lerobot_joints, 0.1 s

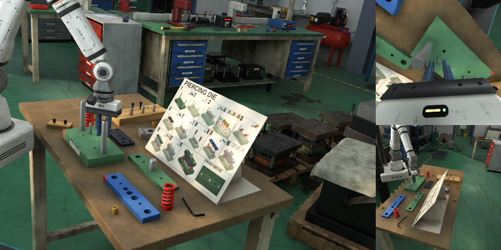R joints 73 17 129 -1 33 -78, 175 -376 86, -1 -1 -100, -11 99 -1, 21. Torso joints 506. Base. Camera -962 -976 652, 90 24 -37, 30 -95 11
{"j1.pos": 72.6, "j2.pos": 17.3, "j3.pos": 129.2, "j4.pos": -1.1, "j5.pos": 33.1, "j6.pos": -77.9, "grip.pos": 19, "t1.pos": 506.2, "forward.pos": 0.0, "left.pos": 0.0, "turn_left.pos": 0.0}

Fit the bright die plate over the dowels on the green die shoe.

{"j1.pos": 70.8, "j2.pos": 16.0, "j3.pos": 126.5, "j4.pos": -1.1, "j5.pos": 37.2, "j6.pos": -74.2, "grip.pos": 19, "t1.pos": 506.2, "forward.pos": 0.1, "left.pos": 0.0, "turn_left.pos": 0.0}
